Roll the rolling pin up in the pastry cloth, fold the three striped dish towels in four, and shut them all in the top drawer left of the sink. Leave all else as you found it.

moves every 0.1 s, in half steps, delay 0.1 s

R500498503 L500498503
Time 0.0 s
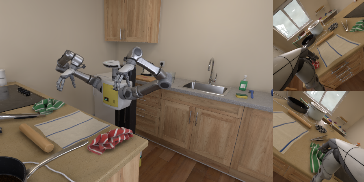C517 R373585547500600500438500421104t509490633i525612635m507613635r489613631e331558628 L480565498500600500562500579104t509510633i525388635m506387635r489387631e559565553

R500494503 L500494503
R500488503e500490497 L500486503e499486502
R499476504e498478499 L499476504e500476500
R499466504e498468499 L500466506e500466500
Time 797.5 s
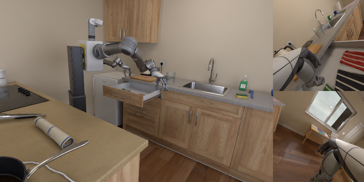C517 R554584559511598482550479416085t510500634i525601636m506602635r489602632e486503529 L482598756513599505407514467038t514476634i525422635m506422635r489421631e375552798

B514497420
R497498500 B515497418
B515497416
B515497415
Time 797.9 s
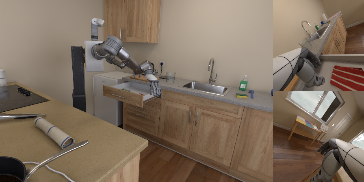C517 R534584523507598480529479406085t510500634i525601636m506602635r489602632e461503510 L512598731514599501402514490038t514476634i525422635m506422635r489421631e416552797

B515497414
B515497414
B515497414
B515497416
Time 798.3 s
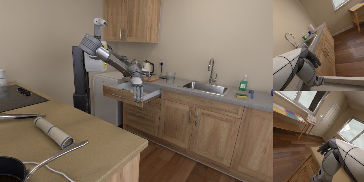C517 R503584490501598479504479402085t510500634i525601636m506602635r489602632e430503496 L535598697514599498402514515038t514476634i525422635m506422635r489421631e460552786

B515497417
B515497419
B515497421
B514497424
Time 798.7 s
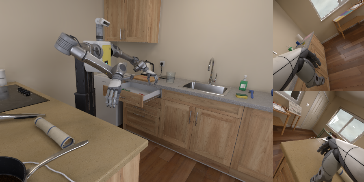C517 R468584467496598480480479404085t510500634i525601636m506602635r489602632e398503491 L549598660513599495409514539038t514476634i525422635m506422635r489421631e498552764

B513497427
B512498431
B511498436
B511498441
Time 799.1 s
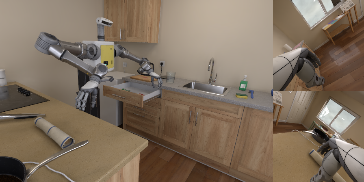C517 R433584455492598481460479411085t510500634i525601636m506602635r489602632e369503493 L554598626511599492419514557038t514476634i525422635m506422635r489421631e527552738

B510498445
B509499451
B508499457
B507499463
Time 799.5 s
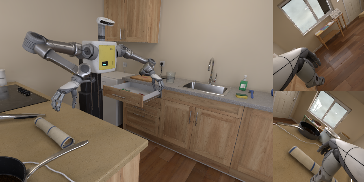C517 R406584450489598482446479418085t510500634i525601636m506602635r489602632e348503499 L552598601510599490429514569038t514476634i525422635m506422635r489421631e544552714

B505499469
B504499475
B503499482
B502500489
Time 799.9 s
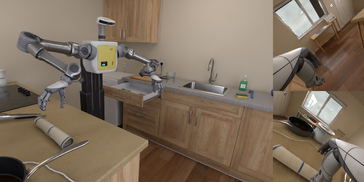C517 R390584450487598483439479423085t510500634i525601636m506602635r489602632e336503504 L549598587509599489436514575038t514476634i525422635m506422635r489421631e552552699

hold
hold
hold
hold
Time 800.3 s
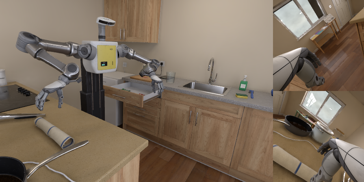C517 R388584450487598483438479424085t510500634i525601636m506602635r489602632e334503505 L549598585509599489437514576038t514476634i525422635m506422635r489421631e553552696

hold
R509520487503500497500
R516542472507500495500
R520550467507500495500
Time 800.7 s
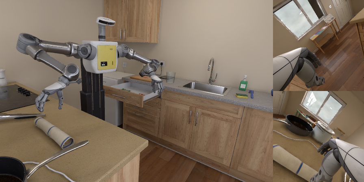C517 R390587448488598485438481424085t510500634i525601636m506602635r489602632e334506505 L549598585509599489437514576038t514476634i525422635m506422635r489421631e553552696

R518548470507500495500
R511544478505500494500
R507540485505500494500
R504536493
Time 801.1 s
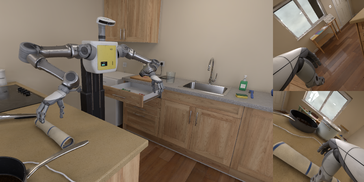C517 R393598442492599491437488423085t510500634i525601636m506602635r489602632e337518502 L549598585509599489437514576038t514476634i525422635m506422635r489421631e553552696

R501536496501500498500
R500534497
R501532498
R500530500
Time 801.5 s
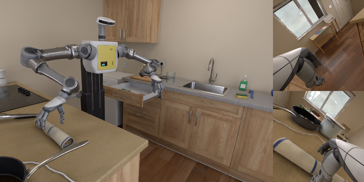C517 R394606440493599493437490423085t510500634i525601636m506602635r489602632e338525501 L549598585509599489437514576038t514476634i525422635m506422635r489421631e553552696

R500528500
R499526502
R500522503
R500512503
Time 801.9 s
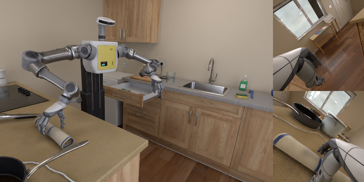C517 R394613440493599492437490423085t510500634i525601636m506602635r489602632e339530501 L549598585509599489437514576038t514476634i525422635m506422635r489421631e553552696

hold
hold
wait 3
R499498502
hold
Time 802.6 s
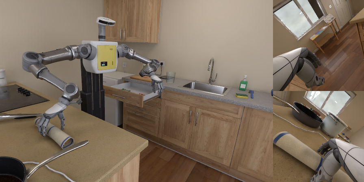C517 R394614440493599492437490423085t510500634i525601636m506602635r489602632e339532501 L549598585509599489437514576038t514476634i525422635m506422635r489421631e553552696

R499496502
hold
hold
R499500504t500501500m500498500
Rt501504500i500497500m500495500r500496500
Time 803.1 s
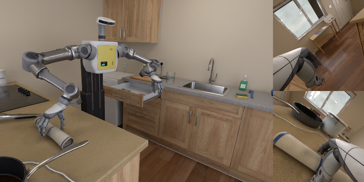C517 R394614440493599492437490423085t510500634i525601636m506602635r489602632e339532501 L549598585509599489437514576038t514476634i525422635m506422635r489421631e553552696

R500500506m500495500
R500500506t501504500i500497500m500495500r500496500
Rt501504500i500497500m500495500r500496500
Rt501504500i500497500m500495500r500496500
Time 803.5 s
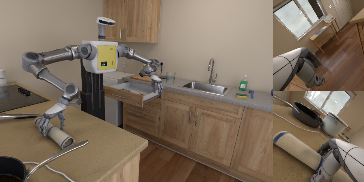C517 R394614440493599492437490423077t511504634i525598636m506596635r489598632e339532501 L549598585509599489437514576038t514476634i525422635m506422635r489421631e553552696

Rt501504500i500497500m500495500r500496500
Rt501504500i500497500m500495500r500496500
Rt501504500i500497500m500495500r500496500
Rt501504500i500497500m500495500r500495500
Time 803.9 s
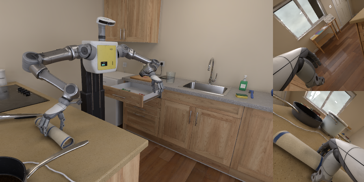C517 R394615440493599492437490423067t512509634i525595636m506590635r489593632e339532501 L549598585509599489437514576038t514476634i525422635m506422635r489421631e553552696

Rt501504500i500497500m500495500r500495500
Rt501504500i500496500m500495500r500495500
Rt501504500m500495500r500495500
Rt501504500i500496500m500495500r500495500
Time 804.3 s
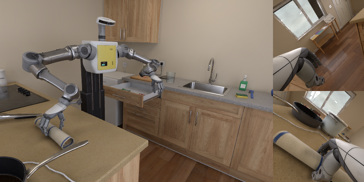C517 R394615440493599492437490423057t513514634i525591636m506583635r489587632e339532501 L549598585509599489437514576038t514476634i525422635m506422635r489421631e553552696

Rt501504500i500496500m500495500r500494500
Rt501504500i500496500m500495500r500494500
Rt501504500i500495500m500495500r500494500
Ri500495500m500494500r500494500
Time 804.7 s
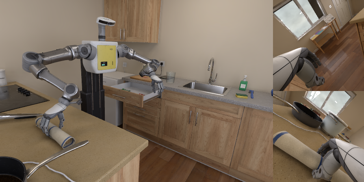C517 R394615440493599492437490423048t513518634i525586636m506578636r489579632e339532501 L549598585509599489437514576038t514476634i525422635m506422635r489421631e553552696

Rt501505500i500494499m500494499r500494499
Rt500501500i500494499m500493499r500493499
Ri500494500m500498499r500493499
hold
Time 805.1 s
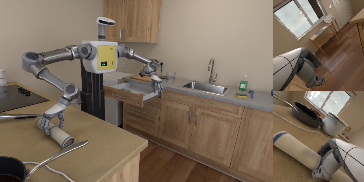C517 R394614440493599492437490423044t513517634i525578635m506575636r489575632e339532501 L549598585509599489437514576038t514476634i525422635m506422635r489421631e553552696

Ri500496500r500499500
Rt500503500i500495500
Ri500495500
Ri500494500
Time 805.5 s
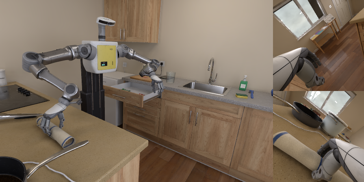C517 R394614440493599492437490423043t513515634i525574636m506574635r489574632e339532501 L549598585509599489437514576038t514476634i525422635m506422635r489421631e553552696

Ri500493500
Rt501505500i499497499
Rt502517498i499491497m500496499r500497499
Rt503528495i498485495m500493498r500496499
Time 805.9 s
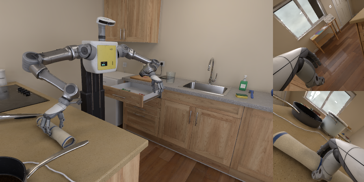C517 R394614440493599492437490423043t513515634i525573636m506574635r489574632e339532501 L549598585509599489437514576038t514476634i525422635m506422635r489421631e553552696

Rt503534492i498481494m500491497r500495499
Rt503534492
Rt503534492
Rt503534492i497480494
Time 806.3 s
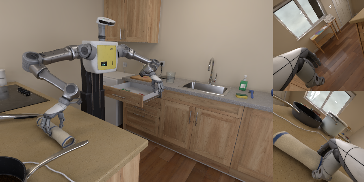C517 R394614440493599492437490423041t513516634i526572636m507573635r489573632e339532501 L549598585509599489437514576038t514476634i525422635m506422635r489421631e553552696

Rt503534492
Rt503534492m500491498
Rt504535491m500491497
Rt503535492i498478493m499490497r500495498
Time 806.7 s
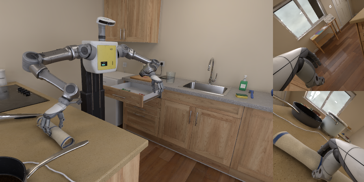C517 R394614440493599492437490423041t513517634i525573636m507573635r489573632e339532501 L549598585509599489437514576038t514476634i525422635m506422635r489421631e553552696

Rt503535492
Rt504535492
Rt504536491m500490497
Rt504536491r500497499
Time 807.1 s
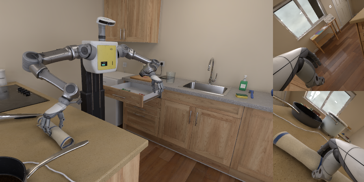C517 R394614440493599492437490423041t513516634i525573636m506573635r489572631e339532501 L549598585509599489437514576038t514476634i525422635m506422635r489421631e553552696

Rt504536491
Rt504536491
Rt504535492
Rt504535492
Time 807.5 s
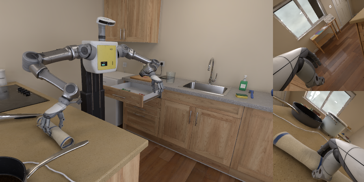C517 R394614440493599492437489423041t513517634i525573637m506573636r489573631e339532501 L549598585509599489437514576038t514476634i525422635m506422635r489421631e553552696

Rt504535492
Rt504535492
Rt504536492
R499500504499498502500t504536491
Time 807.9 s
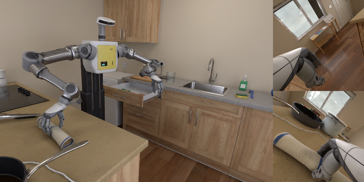C517 R394613440493599492437489423041t513516634i525573636m506573636r489573631e339532501 L549598585509599489437514576038t514476634i525422635m506422635r489421631e553552696

R499494504t504536491i498478493
R502488504496500502500t504535491
R502482504496500502500t504536491
R500476506495500503500t504536491i497477492e503490497
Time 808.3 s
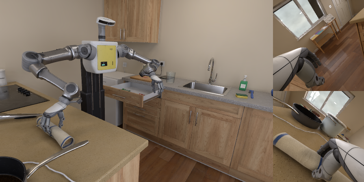C517 R394613440492599490437487423041t513516634i526573637m507573636r489573631e339531501 L549598585509599489437514576038t514476634i525422635m506422635r489421631e553553696

R500474506495500503500t504536491m499488496e504484495
R502472504493498505500t504536491e503490497
R503470505492498506500t504536491i497477493
R503470508491498508500t504536491
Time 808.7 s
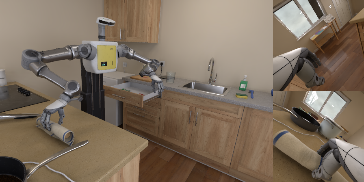C517 R394608440489598486438482423041t513516635i526573636m506573636r489572631e339529501 L549598585509599489437514576038t514476634i525422635m506422635r489421631e553552696

R503468508488498508500t504537491
R504466511488496508500t504537491
R504464514488496511500t504537491m500488496
R505460515488498511500t504537491
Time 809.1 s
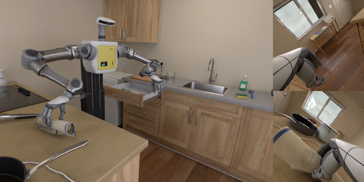C517 R394602441484596478441472424040t513516635i526572637m506573636r489571631e339528501 L549598585509599489437514576038t514476634i525422635m506422635r489421631e553553696

R505460515487498509500t504537491i496476493r500498500
R505458515488496508500t504537490i496476492
R504462514489498509500t504538490
R502474510t504538491r500497499
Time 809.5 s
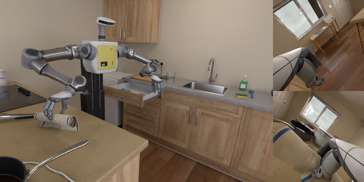C517 R395594444478592469445462425040t513516635i526572637m506572636r489571631e340527501 L549598585509599489437514576038t514476634i525422635m506422635r489421631e553553696

Rt504538491
Rt504538490m500488495
Rt504539490
Rt504539490
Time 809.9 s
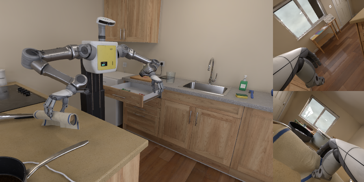C517 R395592444476591467446460426040t513516635i526572637m507572636r489570631e340527500 L549598585509599489437514576038t514476634i525422635m506422635r489421631e553553696

Rt504539490
Rt504539490
Rt504539490
Rt504539490
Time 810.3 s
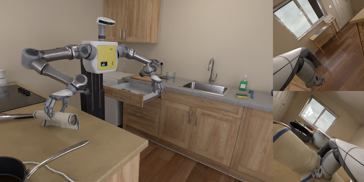C517 R395592444476591467446460426040t513516635i526572637m507572636r489570631e340527500 L549598585509599489437514576038t514476634i525422635m506422635r489421631e553553696

Rt504539490
Rt504539490
Rt504539490
Rt504539490
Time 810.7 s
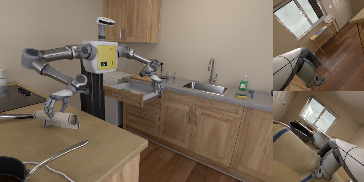C517 R395592444476591467446460426040t513516635i526572637m507572636r489570631e340527500 L549598585509599489437514576038t514476634i525422635m506422635r489421631e553553696

Rt504539490
Rt504539490
Rt504539490
Rt504539490
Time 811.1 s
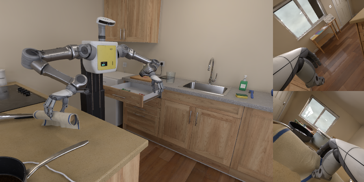C517 R395592444476591467446460426040t513516635i526572637m507572636r489570631e340527500 L549598585509599489437514576038t514476634i525422635m506422635r489421631e553553696

Rt504539490
Rt504539490
Rt504539490
Rt504539490
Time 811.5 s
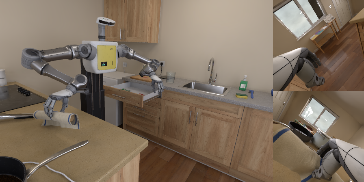C517 R395592444476591467446460426040t513516635i526572637m507572636r489570631e340527500 L549598585509599489437514576038t514476634i525422635m506422635r489421631e553553696

Rt504539490
Rt504539490
Rt504539490
Rt504539490
Rt504539490
Rt504539490
Rt504539490
Rt504539490
Rt504539490
Rt504539490
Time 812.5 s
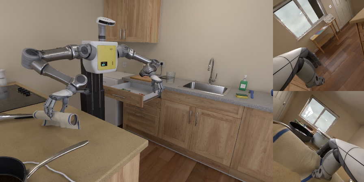C517 R395592444476591467446460426040t513516635i526572637m507572636r489570631e340527500 L549598585509599489437514576038t514476634i525422635m506422635r489421631e553553696

Rt504539490
Rt504539490
Rt504539490
Rt504539490
Rt504539490
Rt504539490
Rt504539490
Rt504539490
Rt504539490
Rt504539490
Rt504539490
Rt504539490
Rt504539490
Rt504539490
Rt504539490
Rt504539490
Rt504539490
Rt504539490
Rt504539490
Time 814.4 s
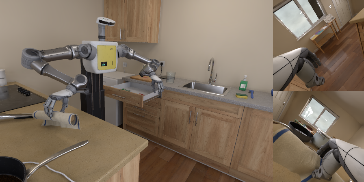C517 R395592444476591467446460426040t513516635i526572637m507572636r489570631e340527500 L549598585509599489437514576038t514476634i525422635m506422635r489421631e553553696

Rt504539490
Rt504539490
Rt504539490
Rt504539490
Rt504539490
Rt504539490
Rt504539490
Rt504539490
Rt504539490
Rt504539490
Rt504539490
Rt504539490
Rt504539490
Rt504539490
Rt504539490
Rt504539490
Rt504539490
Rt504539490
Rt504539490
Rt504539490
Rt504539490
Rt504539490
R500500503t504539490
R502506504501500498500t504539490
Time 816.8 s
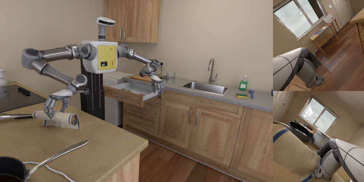C517 R395593444476591467446460426040t513516635i526572637m507572636r489570631e340527500 L549598585509599489437514576038t514476634i525422635m506422635r489421631e553553696

R502512504505502497500t504539490
R502512504505502497500t504539490
R503510505503502497500t504539490
R503508505503502497500t504539490
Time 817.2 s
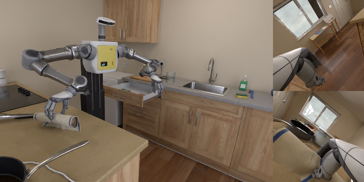C517 R396596444478593470444463426040t513516635i526572637m507572636r489570631e340528500 L549598585509599489437514576038t514476634i525422635m506422635r489421631e553553696

R503510505504502498500t504539490
R502510507505502497500t504539490
R502510507t504539490
R503510505503502497500t504539490e508506497
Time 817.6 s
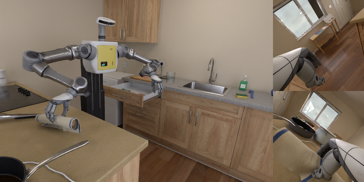C517 R396599445479594474442466426040t513516635i526572637m507572636r489570631e341530500 L549598585509599489437514576038t514476634i525422635m506422635r489421631e553553696

R505510507505502497500t504539490
R505510507505500497500t504539490
R503510508503500497500t504539490
R503510508503502497500t504539490
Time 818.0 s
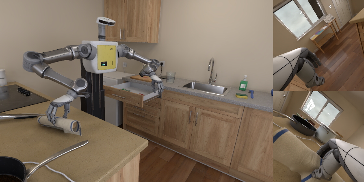C517 R397603446481595477441470425040t513516635i526572637m507572636r489570631e342531500 L549598585509599489437514576038t514476634i525422635m506422635r489421631e553552696

R503508508505502497500t504539490
R505508510505500497500t504539490
R506510511504500495500t504539490m499488496
R506510511504502495500t504539490
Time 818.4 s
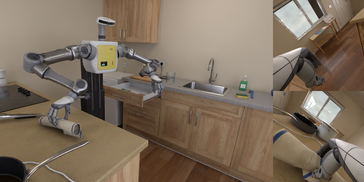C517 R398605447483597480440474424040t513516635i526571637m507572636r489570630e342533500 L549598585509599489437514576038t514476634i525422635m506422635r489421631e553552696

R503504508t504539490
Rt504539490r500498500
Rt504539490
R500496503t504539490
Rt504539490
Rt504539490
R500496506t504539490
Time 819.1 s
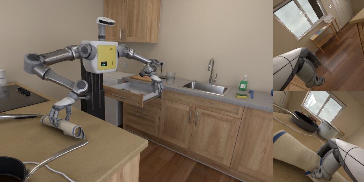C517 R399607448484597482439476425040t513516635i526571637m507572636r489571631e342534500 L549598585509599489437514576038t514476634i525422635m506422635r489421631e553552696

R503498508t504539490
R508500512500502497500t504539490
R509500513t504539490
R508500515t504539490
